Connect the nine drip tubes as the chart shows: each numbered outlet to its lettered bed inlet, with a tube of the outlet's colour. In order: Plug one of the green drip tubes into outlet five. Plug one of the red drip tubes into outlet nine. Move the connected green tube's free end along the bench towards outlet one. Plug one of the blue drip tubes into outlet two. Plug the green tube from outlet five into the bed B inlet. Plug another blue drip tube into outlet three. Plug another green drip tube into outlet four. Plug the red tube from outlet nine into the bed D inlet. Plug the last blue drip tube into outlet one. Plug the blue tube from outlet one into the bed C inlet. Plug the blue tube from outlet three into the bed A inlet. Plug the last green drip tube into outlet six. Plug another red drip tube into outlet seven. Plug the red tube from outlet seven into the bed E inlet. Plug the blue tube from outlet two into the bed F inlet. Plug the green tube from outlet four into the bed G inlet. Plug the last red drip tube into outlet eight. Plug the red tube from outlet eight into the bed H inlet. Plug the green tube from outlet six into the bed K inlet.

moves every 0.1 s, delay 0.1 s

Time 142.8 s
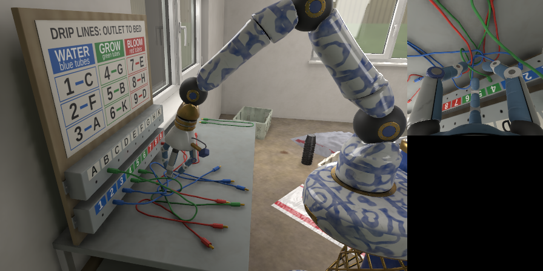C524 R479601420476597505404477482033t500476647i521512647m479512646e558492410

R518506498492537495500
R519506499492537495500
R519506499493537495500
R520506499494538494500
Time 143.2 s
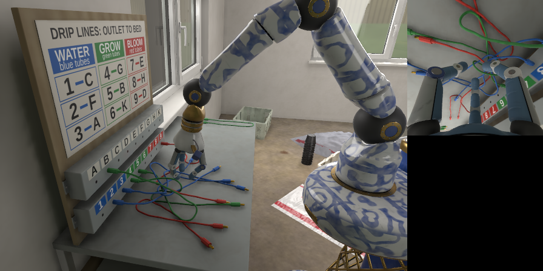C524 R487604419485599503409485539033t500476647i521512647m479512646e559492406

R521506498495538494500
R523507498496537494500
R523507499497535495500
R523508499498531495500
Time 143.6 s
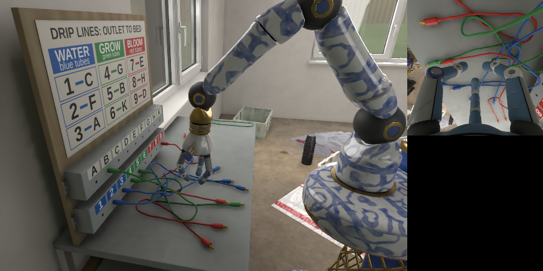C524 R496607418494600501443496582033t500476647i521512647m479512646e560491402

R521507499498524496500
R518507498499516497500
R521508498500509498500
R523510498
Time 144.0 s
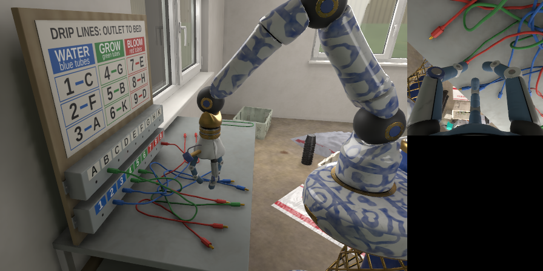C524 R505611417500600500471500596033t500476647i521512647m479512646e561490400

R518512499
R510513500
R504509500
hold
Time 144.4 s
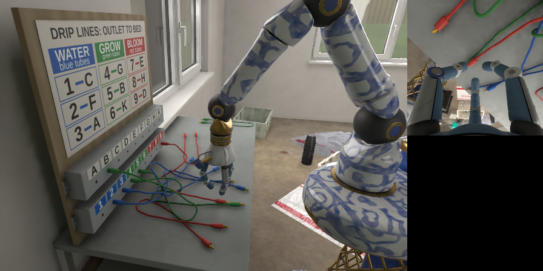C524 R512616417500600500473500596033t500476647i521512647m479512646e561490400

R500500500
hold
hold
hold
R500508501500503500500
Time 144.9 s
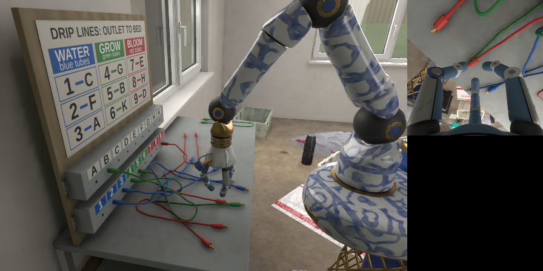C524 R512616417500600500472500596033t500476647i521512647m479512646e561490400

R500517503500507500500
R500522504500511500500
R500522504500512500500
R500520503500510500500
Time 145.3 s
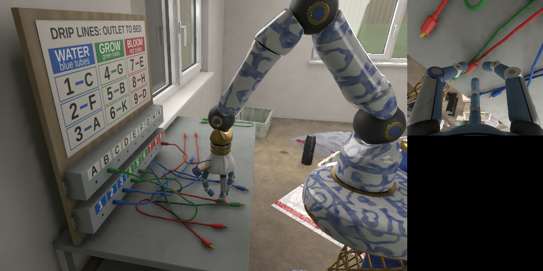C524 R512624418500600500486500599033t500476647i521512647m479512646e555495401

R500515501500507500500
R500508500
Rt500503500i498499500m502498500
Rt500505500i496498500m503497500
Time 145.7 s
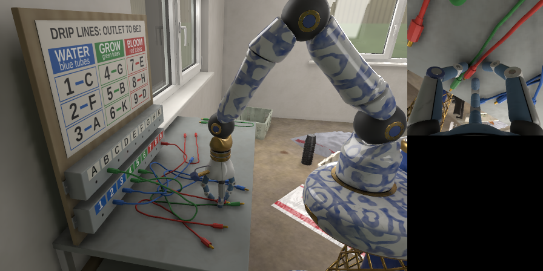C524 R512628419500600500492500600032t500476646i521512646m479513646e552497401

hold
Rt500505500m503497500
Rt500505500i497498500m504498500
Rt500505500i497498501
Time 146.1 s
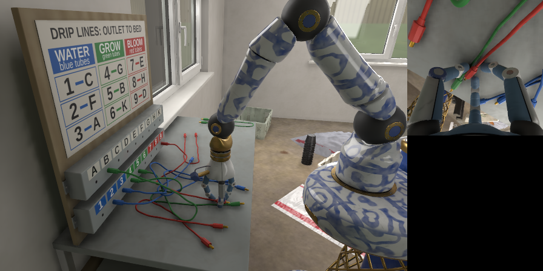C524 R512628418500600499492501600024t500479647i517510646m483510646e553497401

Rt500506500i497498501m504498501
Ri496498500m504498500
Rt500506500i496498500m500499500
Rt500507499i495498500m499500500
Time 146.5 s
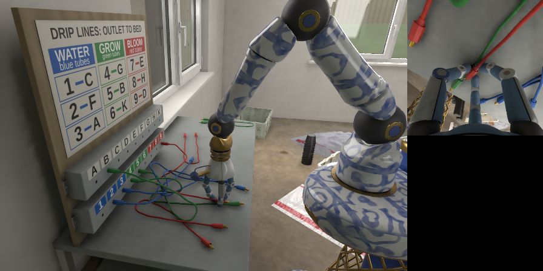C524 R512627418500600499492501600017t500482647i513508647m486509647e553497401

Rt500503499i498499499m502498499
Rt500511495i489493494m513492494
Rt500519490i479488486m523486486
Rt500524487i474485481m527484481
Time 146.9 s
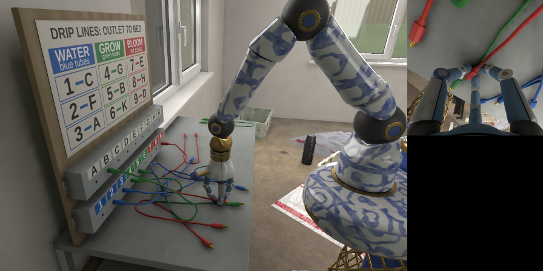C524 R512628418500600499492501600009t500484647i509507645m492507645e553497401

Ri477485482m521485483
Rt500515491i481490486m518490487
hold
R500498501
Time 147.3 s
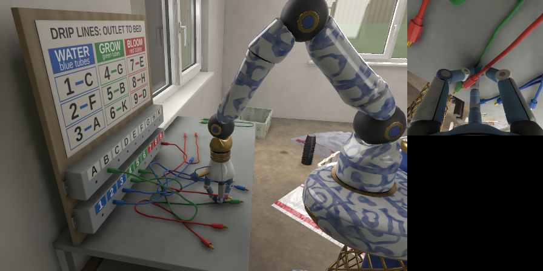C524 R512628419500600500492500600000t500492644i506502643m495502642e552497401

R500493500
R500489500t500500501i498500500m502500500
R500487500t500507496i489494493m511494493
R500489500t500515491i480489485m519489485
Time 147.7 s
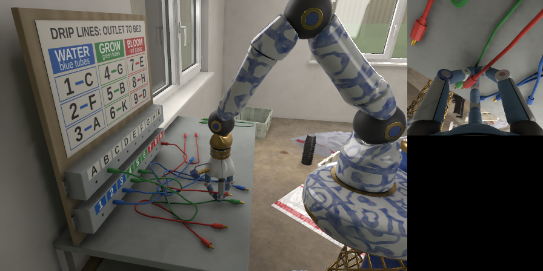C524 R512624419500600500492500600000t500492644i506502644m494503644e555495400

R500491500t500500502i500501503m499501503
hold
Rt500501502i499501502m500501503
Rt500504500i496499500m503498500
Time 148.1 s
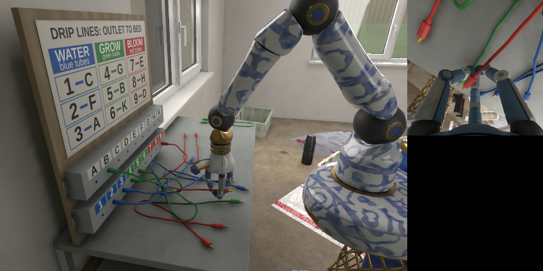C524 R512622419500600500492500600001t500491647i507504647m493504647e556494400

Rt500503499i497499499m502499499
Rt500511494i486492491m513492491
R500500501t500519489i476487482m523487483
R501501506t500525483i469482473m530483474
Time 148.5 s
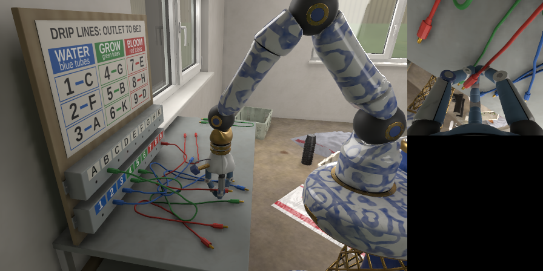C524 R512622419500600500492500600000t500493646i506503646m494503646e556494400

R502503512m530483474
R503505515i470483473
R503508515
R502509512
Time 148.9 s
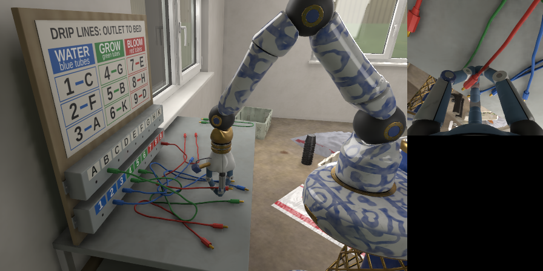C524 R513624424500600500492500600000t500494646i505503646m495503646e554495404

R501509509t500523484i470483474m528484475
Rt500514490i480489483m519489484
R500502501t500494498i501501496m498501497
Rt500481501i516510500m483510501
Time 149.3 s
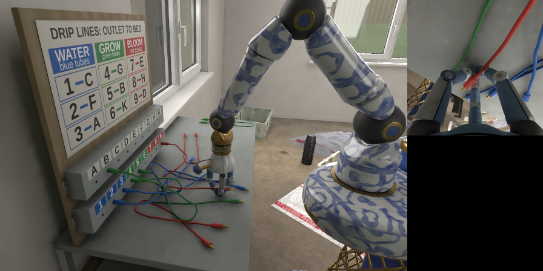C524 R513627427500600500492500600000t500492645i506503645m494503645e553497405

Rt500481501i518511501m482511501
Rm485509503
hold
Rt500498500
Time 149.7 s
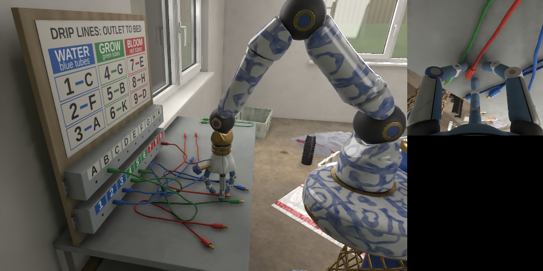C524 R513627427500600500492500600036t500474646i523513646m478513647e553497405

R500499500m499501500
R500496500
R500492500
R500488500
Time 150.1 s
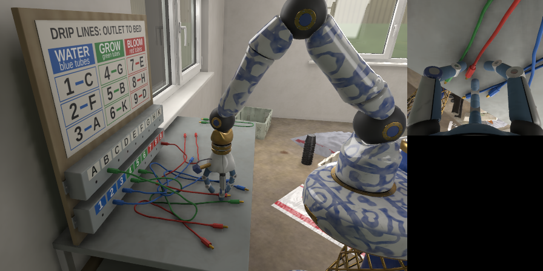C524 R513625427500600500492500600038t500473646i524514646m477514647e554496405

R500485500t500502500i498499500m502499500
R500485500t500503499i496498499m504497498
R500488500t500511496i486492494m514492494
R500493500t500501500i499499500m502499500
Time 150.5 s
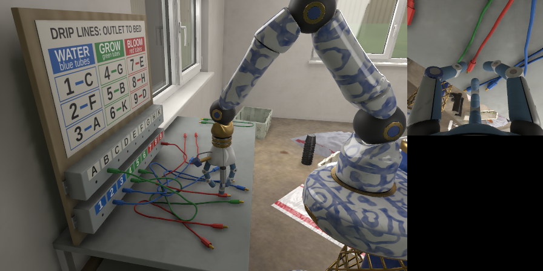C524 R513619427500600500492500600028t500477645i519511645m481511645e558493404

Rt500508497i490494495m511494495
Rt500496502i506503503m494504503
hold
R500501500
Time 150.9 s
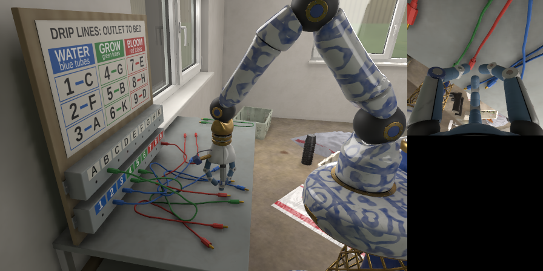C524 R513619427500600500492500600026t500478645i518510645m483510645e558492404

R501507500500497500500
R501513501500494500500t500499501
R501517501500491500500
R502518500500489500500
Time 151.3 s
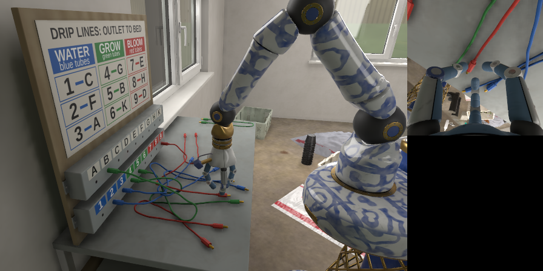C524 R513624427500600500484500599032t500476647i521512646m479512646e555495405

R502516500500491500500
R500511500500494501500
R500506500
Rt500503500i499499500m502499500
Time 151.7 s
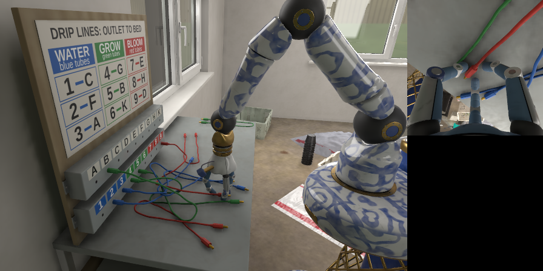C524 R514628427500600500475500597032t500476646i521512646m479512646e553497407

Rt500504500i497498500m503498500
hold
Rt500505500i497498500m503498500
Ri497498500m503498500
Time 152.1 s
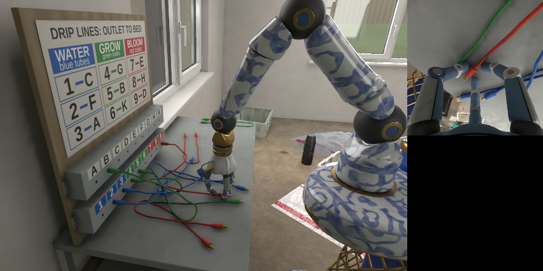C524 R514628426500600499475500597027t500478647i518510646m482511646e553497408

Rt500505500i497498501m503498501
Rt500505500i497498501m503498501
Rt500506499i496498500m504498500
Rt500505500i495498500m505498500
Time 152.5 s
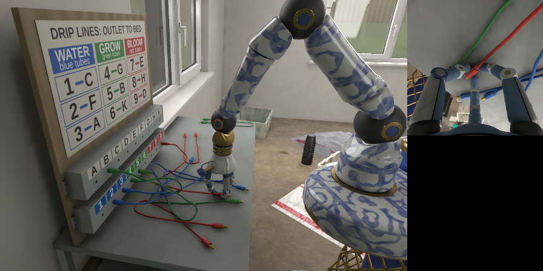C524 R514628427500600500475500597019t500481647i515508647m484508647e553496408

Rt500501500i499501500m505498500
Rm504498500
Rt500505498i494497498m504497498
Rt500513494i484491491m513492492
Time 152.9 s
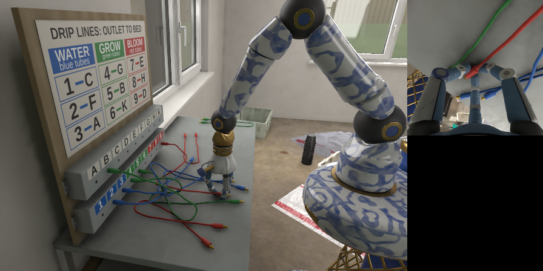C524 R514628427500600500475500597016t500482647i514508646m488507647e553496408

Rt500521489i476486484m521488485
Rt500522488i477485483m521487484
Ri481485486m516488488
Rt500521489i485486487m513487490
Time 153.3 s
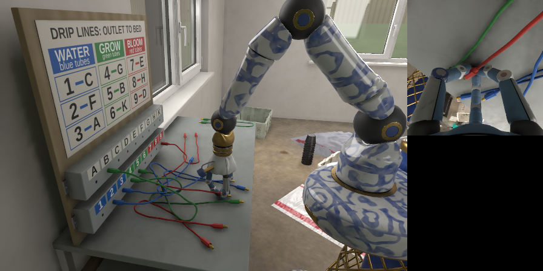C524 R514628426500600499475501597006t500483646i506506644m495506642e553497408

R500500502m512487490
R500496502i485485487
R500491500t500523487m512486490
R500487499500500500500
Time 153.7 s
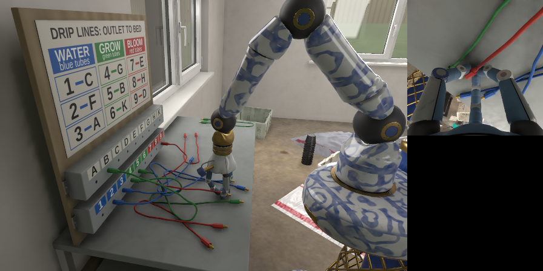C524 R514626427500600500475500597006t500483646i507505644m495505642e554496407

R500488500i486485488m511486491
R500492501t500522488m510485491
R500496500
hold
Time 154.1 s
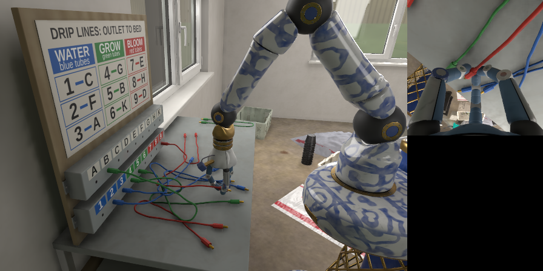C524 R514622427500600500475500597006t500483646i507505644m495505643e556494407

hold
Rt500523487i487485488m509485491
hold
R500499500i488485488m508485492
R500494500
R500489500i488484489m507485493
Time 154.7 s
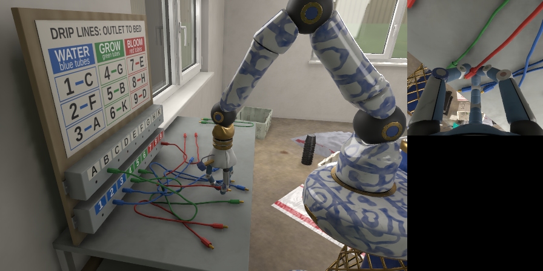C524 R514622427500600500475500597006t500483646i507504643m495505643e557493406

R499487500500499500500
R499486500500497500500t500524486i489484489m506484492
R498485500500494501500
R498485500500492501500m505484493
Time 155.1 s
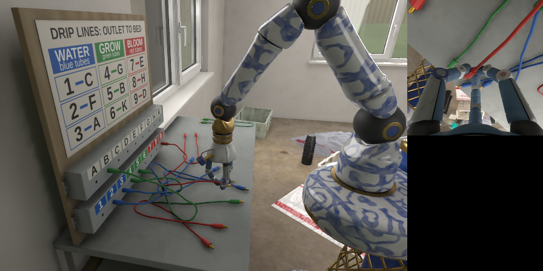C524 R513616427499600500472500596006t500483646i507504644m495505643e561490406

R498485500501490502500
R498485499501489502500
R498484499501487502500i490484490m504484494
R497484500501486502500
